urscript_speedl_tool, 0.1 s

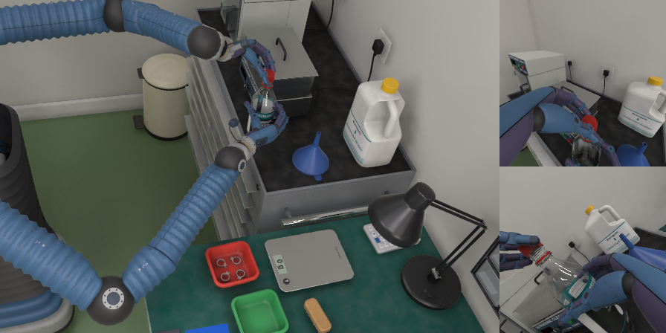R 170 1141 1257, -5 0 100, 100 0 5, 70, tips 15 -1 146, 23 83 142, 6 84 142, -11 86 138. L 169 1015 1249, 69 71 -16, -27 4 -96, 36, tips 15 -18 145, 23 -68 143, 6 -69 143, -10 -63 138. Camera 2100, 9 74 66, 99 -12 0

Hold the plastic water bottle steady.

speedl(in_tool([0.000, 0.000, 0.000, 0.00, 0.00, 0.00]), a=5) # right
rq_move(133) # right
set_thumb([0.000, 0.000, 0.000]) # right
set_index([0.000, 0.000, 0.000]) # right
set_middle([0.000, 0.000, 0.000]) # right
set_ring([0.000, 0.000, 0.000]) # right
speedl(in_tool([-0.019, 0.005, 0.028, 0.00, 0.00, 0.00]), a=5) # left
rq_move(210) # left
set_thumb([0.000, 0.000, 0.000]) # left
set_index([0.000, 0.000, 0.000]) # left
set_middle([0.000, 0.000, 0.000]) # left
set_ring([0.000, 0.000, 0.000]) # left
